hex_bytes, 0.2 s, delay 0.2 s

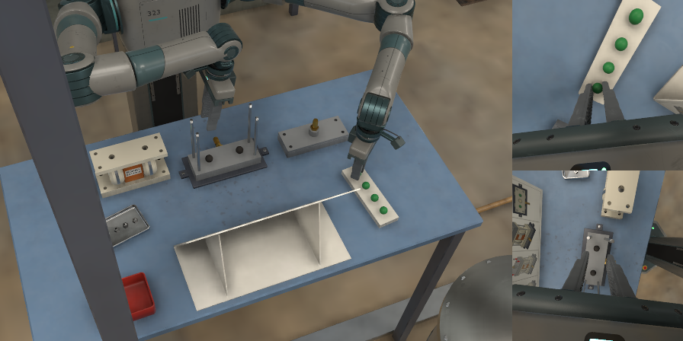R -76 1331 1135, -15 99 -6, -36 0 93, 35. L 335 1508 1109, 0 100 0, -48 0 -88, 19. Base. Camera 2420, 3 81 59, 100 -3 0

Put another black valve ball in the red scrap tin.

7B2800A0C800800800B92800800800800800800EC6800800800
